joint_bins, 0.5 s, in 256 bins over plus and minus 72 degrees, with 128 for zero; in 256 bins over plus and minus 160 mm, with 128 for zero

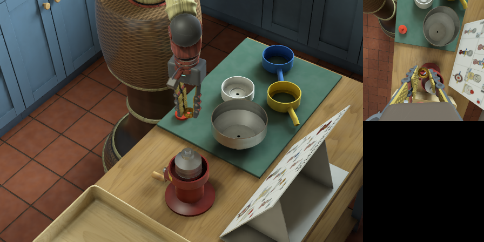R joints 34 24 22 81 0 53 -144, 559 -354 259, -1 1 -100, 94 33 -1, 29. Torso joints 246. Camera 1427 -1200 1444, -51 48 -71, 71 70 -4

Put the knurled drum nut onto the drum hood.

131 152 118 100 128 141 94 0 128
